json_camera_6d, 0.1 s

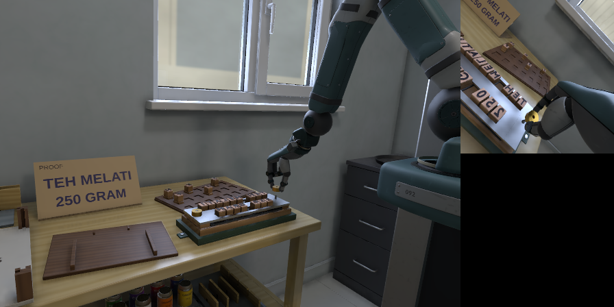R 144 99 923, -5 98 19, -60 -18 78, 12, tips 16 29 124, 16 65 126, 7 45 63. Base. Camera 365, 5 -98 -20
{"arm": {"position": [0.144, 0.099, 0.923], "rotation": [-0.799, 0.080, -0.596, -0.600, -0.183, 0.779], "gripper": 0.012, "thumb": [0.016, 0.029, 0.124], "index": [0.016, 0.065, 0.126], "middle": [0.007, 0.045, 0.063]}, "base": [0.000, 0.000, 0.000]}

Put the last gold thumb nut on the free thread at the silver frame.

{"arm": {"position": [0.143, 0.112, 0.925], "rotation": [-0.797, 0.078, -0.598, -0.601, -0.183, 0.778], "gripper": 0.000, "thumb": [0.016, 0.035, 0.122], "index": [0.016, 0.059, 0.124], "middle": [0.007, 0.045, 0.063]}, "base": [0.000, 0.000, 0.001]}
